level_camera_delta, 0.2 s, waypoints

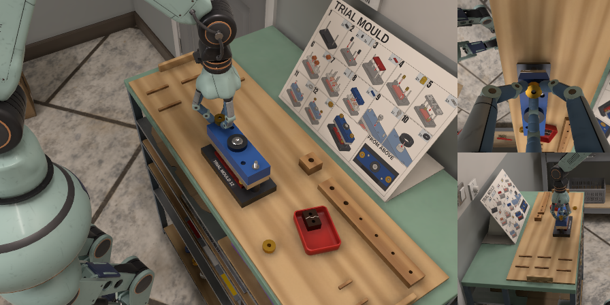R -34 721 736, 0 100 0, 100 0 1, 22, tips 0 -19 145, 16 10 146, -16 9 147. Base. Camera 848, -1 75 66, 100 2 0

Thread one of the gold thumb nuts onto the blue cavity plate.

R499500502500559500485t500508497i491494495m512493494 B500500500
